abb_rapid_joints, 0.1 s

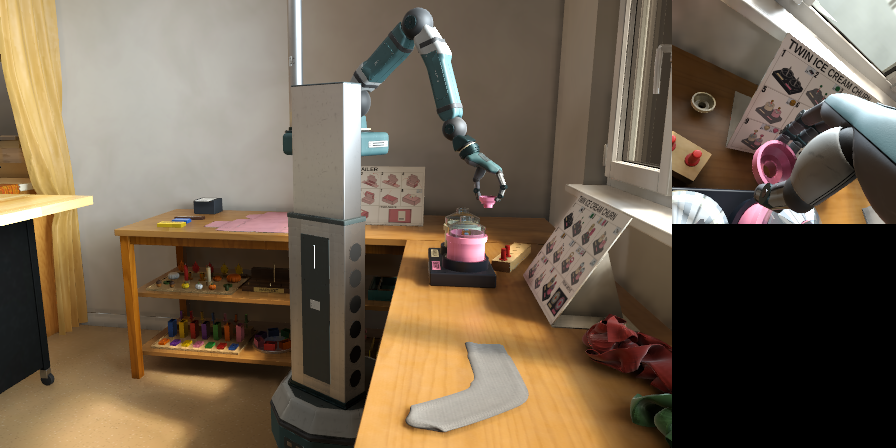R joints 87 40 123 -20 1, 101 -501 998, 1 -1 -100, 4 -100 1, 47, tips 15 16 124, 21 78 125, 4 78 125. Torso joints 815. Base. Camera -1430 -1207 1224, 74 65 -19, 66 -75 -1
MoveAbsJ [87.1,40.2,122.7,-20.2,0.5], vmax, fine, tool0;
g_MoveTo 46.8;
Set_thumb [15.2,15.9,124.3];
Set_index [20.8,77.7,125.4];
Set_middle [3.5,77.7,125.2];
Set_torso [815.2];
Set_base [0.0,0.0,0.0];

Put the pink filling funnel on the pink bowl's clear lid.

MoveAbsJ [93.4,38.4,123.9,-19.1,0.3], vmax, fine, tool0;
g_MoveTo 32.3;
Set_thumb [15.2,29.9,122.2];
Set_index [20.4,68.4,124.3];
Set_middle [4.5,73.7,124.2];
Set_base [0.1,0.0,0.0];
